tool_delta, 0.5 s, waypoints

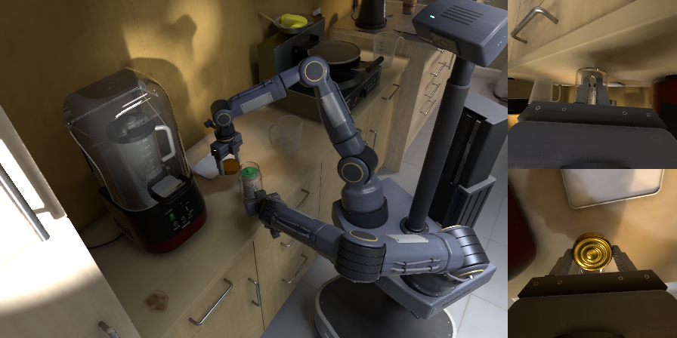R -154 869 1022, -1 100 0, 65 0 76, 74. L -62 915 886, -24 58 78, -96 0 -30, 12. Base. Camera 957, -5 66 75, 100 8 0

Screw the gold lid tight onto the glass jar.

R458497406500505487488 L500500500500499500488 B500500500
